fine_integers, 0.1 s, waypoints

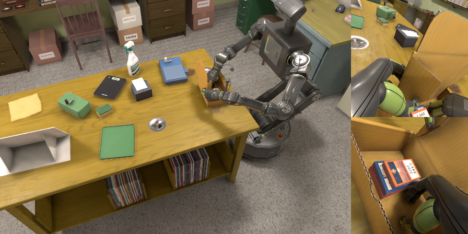R 481 -55 777, 1 -4 -100, 87 50 -1, 30, tips 13 23 124, 23 67 124, 6 70 125, -10 41 65, -21 39 58. L 562 62 890, -17 -84 -52, -98 20 0, 28, tips 13 -25 124, 23 -67 125, 6 -67 124, -10 -41 61, -22 -40 56. Base. Camera 1121 1221 2125, -18 -62 -76, -95 31 -3
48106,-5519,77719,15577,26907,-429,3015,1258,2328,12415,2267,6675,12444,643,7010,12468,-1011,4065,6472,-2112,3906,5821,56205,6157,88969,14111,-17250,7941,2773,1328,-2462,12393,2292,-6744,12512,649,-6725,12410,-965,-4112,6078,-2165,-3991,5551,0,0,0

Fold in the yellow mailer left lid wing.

47891,-5531,76477,15473,27067,-512,3196,1484,2377,12419,2337,6924,12567,625,6980,12507,-1035,4074,6402,-2073,3910,5817,56422,6034,88991,14694,-16881,8273,914,1428,-3362,12193,2292,-6244,12412,649,-6325,12310,-968,-4118,6050,-2065,-3991,5452,20,-62,4
